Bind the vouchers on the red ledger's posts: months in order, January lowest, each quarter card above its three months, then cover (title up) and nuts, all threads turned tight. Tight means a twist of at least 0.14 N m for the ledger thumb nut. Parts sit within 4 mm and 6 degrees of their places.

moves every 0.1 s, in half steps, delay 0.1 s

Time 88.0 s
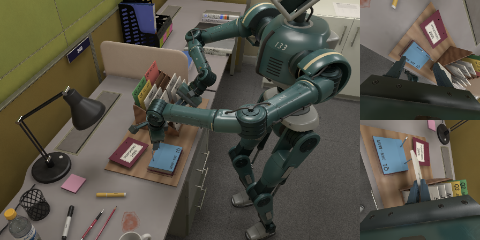C542 R488715500431571488428433521005e515669581 L468707454484594530479467592070e547647410

R500520451511500538500e502528421
R496522451511500536500
R496522451511498536500
R495524454511498536500
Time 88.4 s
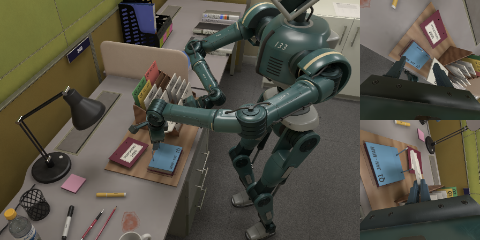C542 R488719490414550493450415515005e515675564 L468707453484594530479467592070e547647410

R495528454511500536500
R495530452511500536500
R495530452510500535500
R493530454509500531500
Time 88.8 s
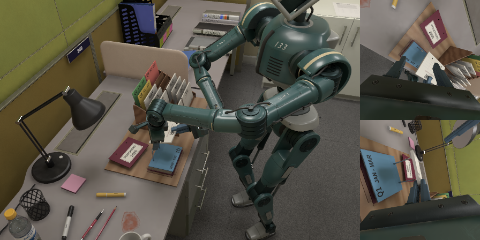C542 R486725479403525496475403507005e520682548 L468707453484594530479467592070e547647410

R494530460508498525500
R495526470506498517500
R496520483
R498510492
